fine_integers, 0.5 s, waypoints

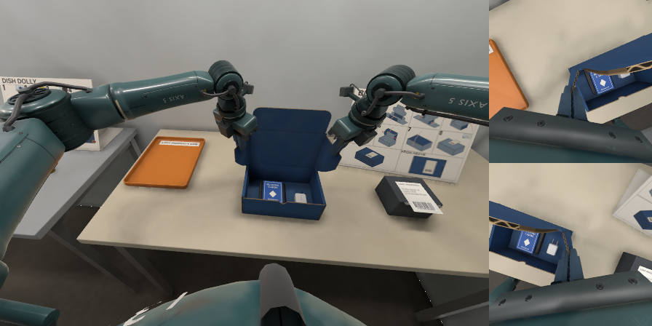R 563 -186 202, 26 12 -96, 56 -82 5, 2. L 558 84 198, 25 -11 -96, -56 -83 -5, 2. Base. Camera 112 12 533, 73 10 -67, 14 -99 0
56333,-18567,20236,-29272,-9179,-4472,172,55839,8425,19753,29461,-9134,4282,172,0,0,0

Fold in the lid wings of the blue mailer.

53677,-16085,19042,-30444,-129,-6896,0,53401,5837,18664,30694,-54,6914,28,6,4,0
